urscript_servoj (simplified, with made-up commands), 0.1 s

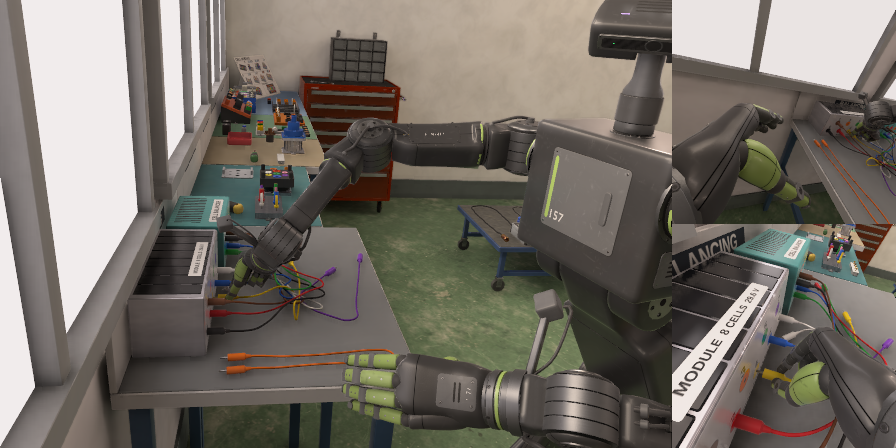R joints 89 28 -121 65 -117 83 -16, 620 -354 43, 42 -14 -90, -32 -95 0, 1, tips 17 36 124, 16 58 126, 7 45 62, -10 43 56, -22 42 51. L joints 31 50 -27 99 102 -42 14, 526 162 191, -2 -85 -53, -96 17 -23, 96, tips 15 12 123, 21 -106 124, 4 -106 125, -13 -107 122, -28 -104 102. Torso joints 456. Base. Camera 833 653 602, -37 -86 -36, -92 38 6
right: servoj([1.5513, 0.4832, -2.1081, 1.1281, -2.0494, 1.4566, -0.2749])
right: rq_move(253)
right: set_thumb([0.017, 0.036, 0.124])
right: set_index([0.016, 0.058, 0.126])
right: set_middle([0.007, 0.045, 0.062])
right: set_ring([-0.010, 0.043, 0.056])
right: set_little([-0.022, 0.042, 0.051])
left: servoj([0.5495, 0.8763, -0.4673, 1.7327, 1.7774, -0.7400, 0.2415])
left: rq_move(0)
left: set_thumb([0.015, 0.012, 0.123])
left: set_index([0.021, -0.106, 0.124])
left: set_middle([0.004, -0.106, 0.125])
left: set_ring([-0.013, -0.107, 0.122])
left: set_little([-0.028, -0.104, 0.102])
set_torso([0.456])
set_base([0.000, 0.000, 0.0000])

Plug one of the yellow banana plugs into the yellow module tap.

right: servoj([1.5480, 0.4759, -2.1061, 1.1062, -2.0472, 1.4510, -0.2874])
right: rq_move(255)
right: set_thumb([0.018, 0.044, 0.122])
right: set_index([0.018, 0.048, 0.123])
right: set_ring([-0.011, 0.043, 0.056])
right: set_little([-0.021, 0.041, 0.052])
left: servoj([0.5504, 0.8754, -0.4679, 1.7307, 1.7774, -0.7409, 0.2410])
set_base([0.000, 0.000, -0.0005])
